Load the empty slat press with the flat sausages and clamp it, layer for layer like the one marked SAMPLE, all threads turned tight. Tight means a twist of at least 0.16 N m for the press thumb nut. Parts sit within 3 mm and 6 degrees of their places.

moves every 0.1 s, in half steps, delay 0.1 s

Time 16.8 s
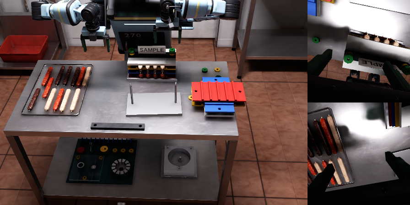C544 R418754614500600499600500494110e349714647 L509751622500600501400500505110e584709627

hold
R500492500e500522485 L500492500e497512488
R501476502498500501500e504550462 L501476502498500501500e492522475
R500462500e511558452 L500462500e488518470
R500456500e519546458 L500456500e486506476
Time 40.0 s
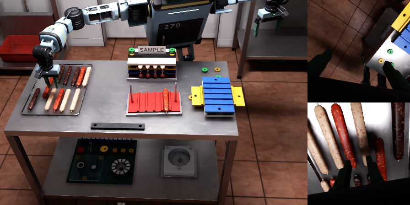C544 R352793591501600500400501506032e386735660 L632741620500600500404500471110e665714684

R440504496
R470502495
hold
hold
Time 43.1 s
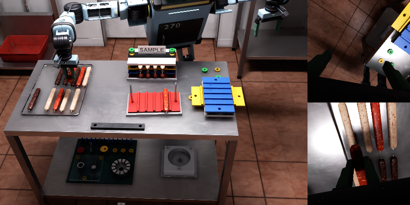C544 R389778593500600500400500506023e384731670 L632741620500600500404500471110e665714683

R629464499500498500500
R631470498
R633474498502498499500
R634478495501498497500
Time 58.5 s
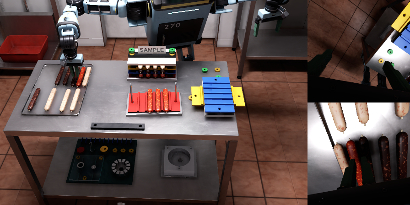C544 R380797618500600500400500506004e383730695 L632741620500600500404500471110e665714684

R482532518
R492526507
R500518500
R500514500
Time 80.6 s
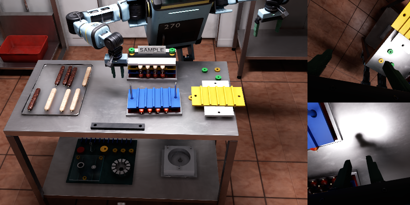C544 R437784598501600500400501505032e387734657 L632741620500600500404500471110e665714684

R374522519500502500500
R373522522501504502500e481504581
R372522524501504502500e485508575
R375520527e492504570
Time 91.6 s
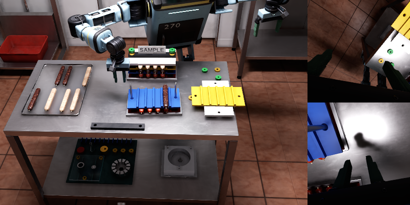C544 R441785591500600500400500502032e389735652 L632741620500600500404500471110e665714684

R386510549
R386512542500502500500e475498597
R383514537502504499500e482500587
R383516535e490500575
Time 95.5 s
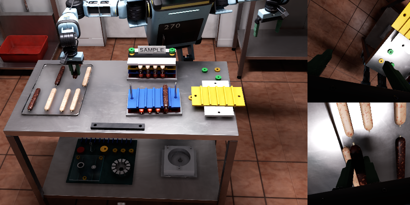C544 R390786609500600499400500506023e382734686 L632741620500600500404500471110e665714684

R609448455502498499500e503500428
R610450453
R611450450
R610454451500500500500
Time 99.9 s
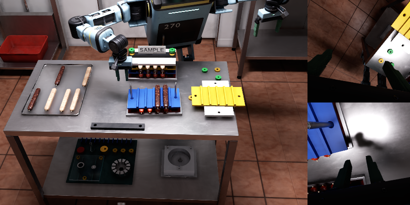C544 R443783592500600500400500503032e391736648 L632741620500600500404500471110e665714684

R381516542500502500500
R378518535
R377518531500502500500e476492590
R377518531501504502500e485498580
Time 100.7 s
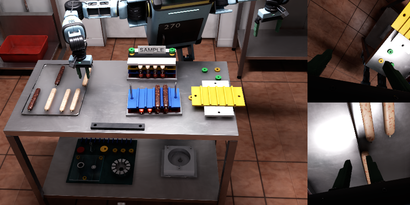C544 R390790606501600500400501507032e382732683 L632741620500600500404500471110e665714684

R379514537
R380512538e501500528
R386510538e500502517
R406508530e500500506
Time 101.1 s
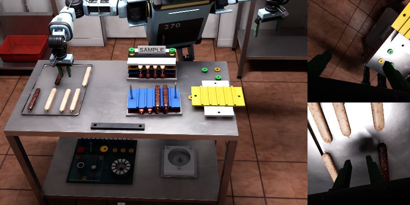C544 R367793614501600500400501507032e382732688 L632741620500600500404500471110e665714684

R432508524e500502504
R464504513
hold
R500502500501502502500
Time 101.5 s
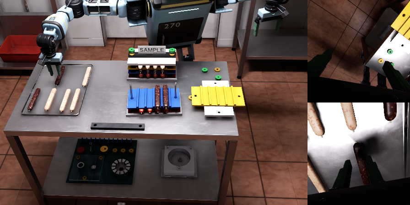C544 R355794618500600500400500507032e382732690 L632741620500600500404500471110e665714684

hold
hold
R500518506500498500500
R498538512
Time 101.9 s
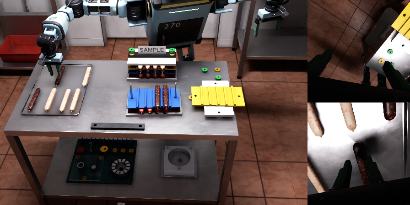C544 R355796618500600500400500507032e382732690 L632741620500600500404500471110e665714684

R498544512
R499540507500500500497
R502534504
R501526502500500500497
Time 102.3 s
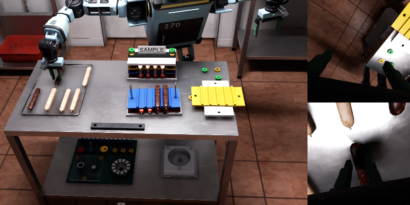C544 R355804620500600500400500507029e382732690 L632741620500600500404500471110e665714684

R500516500
R500508500500500500497
hold
R500502500500498500497
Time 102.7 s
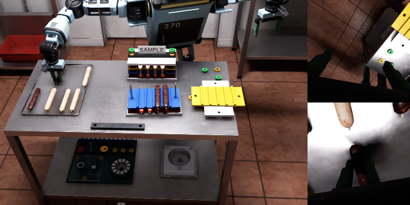C544 R355806620500600500400500506023e382732689 L632741620500600500404500471110e665714684

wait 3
R500498500
R500478500
R506456498e502500510
R537444491e502500514
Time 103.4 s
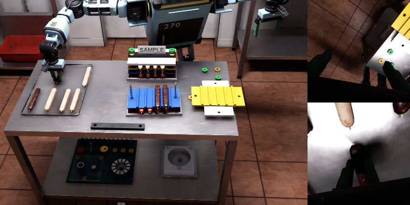C544 R355803620500600500400500506023e383732690 L632741620500600500404500471110e665714683

R572440481e502498514
R598442471e500492500
R611450470e499496487
R616454468e498504479
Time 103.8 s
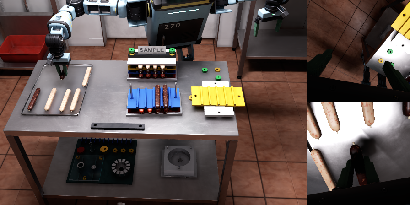C544 R368792616500600500400500506023e383731692 L632741620500600500404500471110e665714683

R617456465
R619460462501498497500
R619462462
R620462462500498500500
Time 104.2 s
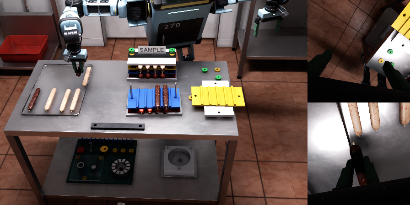C544 R397782608500600500400500505023e382732682 L632741620500600500404500471110e665714684

R621466463500498500500
R621468463
R619472464500496500500
R622474465
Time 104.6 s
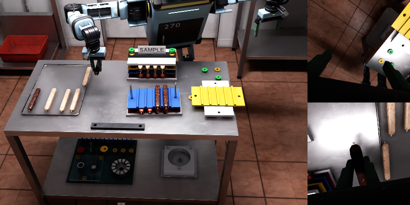C544 R420775601500600500400500504023e384732668 L632741620500600500404500471110e665714684

R622478465
R623484463501498497500e549502392
R622490461502496499500
R619498452
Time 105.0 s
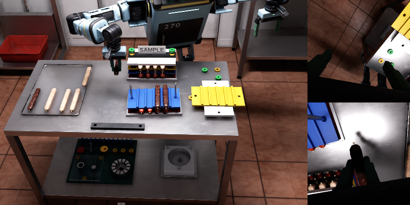C544 R450770592500600500400500502023e396734639 L632741620500600500404500471110e665714683

R612512441499498498500
R599526425499498498500
R583534412
R568542403
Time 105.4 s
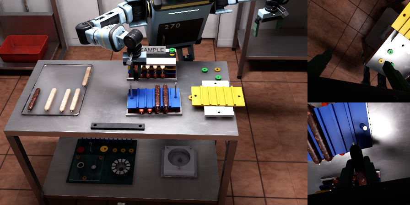C544 R473773578500600501400500500023e414736620 L632741620500600500404500471110e665714683

R554548400e579512446
R536542414e566508460
R521530435
R507518465
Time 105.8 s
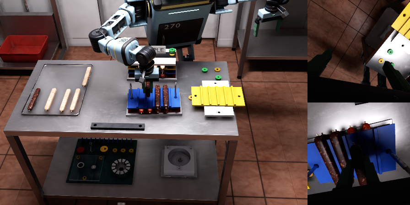C544 R484782559500600501400500500023e429738610 L632741620500600500404500471110e665714683

R499506487
R497502499498500501500
hold
R497504499
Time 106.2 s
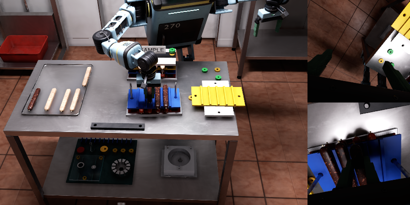C544 R484784556500600500400500500023e430739610 L632741620500600500404500471110e665714683

R498518496
R498534494
R498540496
R498532496
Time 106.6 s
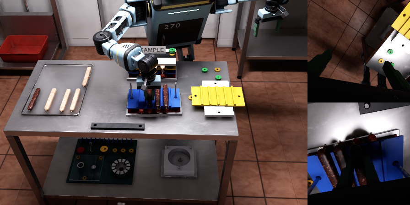C544 R484789555500600500400500500023e430741610 L632741620500600500404500471110e665714683

R500520500
R500506500500502500505
hold
R500500500500500500500
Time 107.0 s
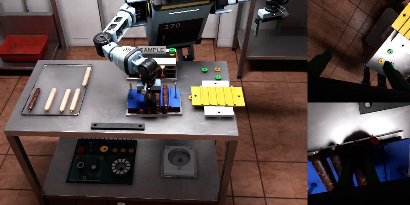C544 R484792555500600500400500501028e430742610 L632741620500600500404500471110e665714683

R500500500
R500494500
R500470500
R492448501
R457454505
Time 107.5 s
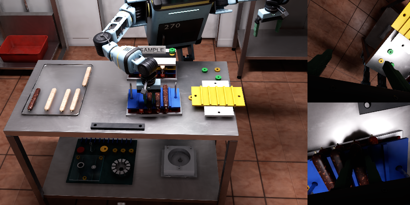C544 R484790555500600500400500501028e430741610 L632741620500600500404500471110e665714683

R414478507500500500504
R387494509
R375500512
R376502514
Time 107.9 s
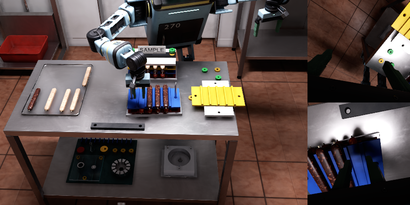C544 R468784557500600500400500501032e419739616 L632741620500600500404500471110e665714683

R377502516
R377506516e444492553
R375506516e447490556
R375506516
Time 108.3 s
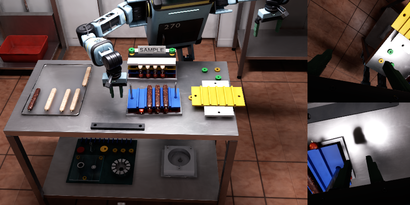C544 R438785560500600500400500501032e402738631 L632741620500600500404500471110e665714684

R376508518
R376508520
R377508522
R376508525
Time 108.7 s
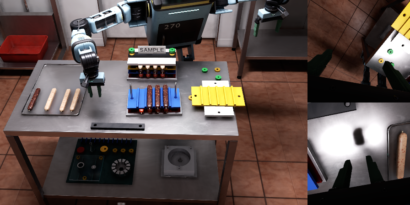C544 R414786564500600500400500501032e396737639 L632741620500600500404500471110e665714683

R378508528500502504500
R378510535500502511500
R378510541500504515500
R377512544501506519500
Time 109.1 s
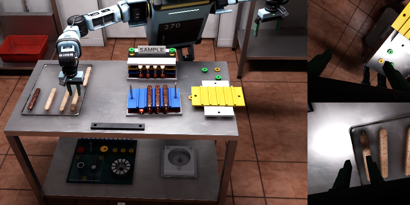C544 R384788571495600500400495502032e390737650 L632741620500600500404500471110e665714683

R379512543500506522500
R378514541501504519500
R380514538501502513500
R382514539500502506500
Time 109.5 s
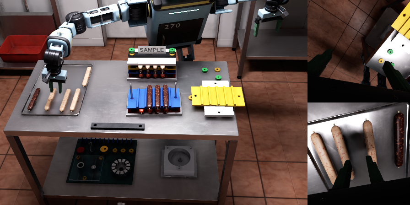C544 R358791581482598501402482505032e388737654 L632741620500600500404500471110e665714683

R389512541500502504500
R411510536
R437508530499500503500
R467504515
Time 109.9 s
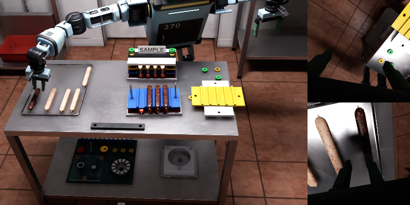C544 R338794588480598501402480506032e388737654 L632741620500600500404500471110e665714683

hold
hold
hold
hold
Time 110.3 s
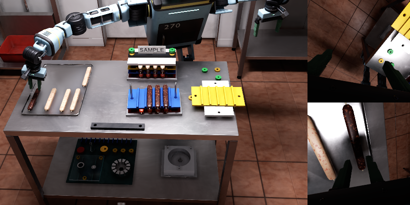C544 R334794590479598501402479506032e389737653 L632741620500600500404500471110e665714683

hold
R497518510
R494536517
R492542518
R494540511500500500497
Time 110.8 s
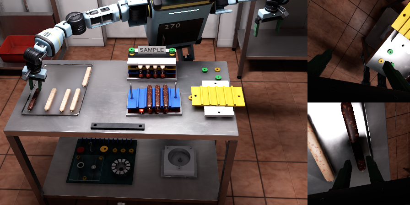C544 R333799593479598501402479506032e388738656 L632741620500600500404500471110e665714683

R494534507
R494528502
R496518502500500500497
hold
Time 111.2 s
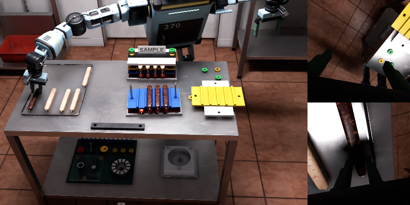C544 R332806594479598501402479506026e388740654 L632741620500600500404500471110e665714683

R500502500500500500497
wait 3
R500500500500500500497
R500496500
R504478498
